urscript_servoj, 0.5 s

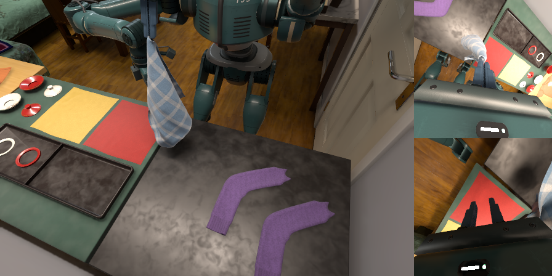R joints 87 52 -81 128 -89 96 -64, 350 -175 893, 1 0 -100, 64 77 0, 28. L joints 132 3 -91 73 118 -93 92, 425 -69 1163, 25 -9 -97, 31 -94 16, 2. Torso joints 304. Base. Camera 833 240 1414, -55 -26 -79, -36 93 -5
servoj([1.5119, 0.8994, -1.4206, 2.2310, -1.5452, 1.6764, -1.1124]) # right
rq_move(191) # right
servoj([2.3064, 0.0516, -1.5902, 1.2770, 2.0637, -1.6292, 1.6004]) # left
rq_move(251) # left
set_torso([0.304])
set_base([0.000, 0.000, 0.0000])

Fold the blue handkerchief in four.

servoj([1.5112, 0.8988, -1.4213, 2.2311, -1.5463, 1.6757, -1.1120]) # right
servoj([2.3316, 0.0096, -1.6575, 1.2283, 2.1078, -1.5840, 2.0455]) # left
rq_move(245) # left
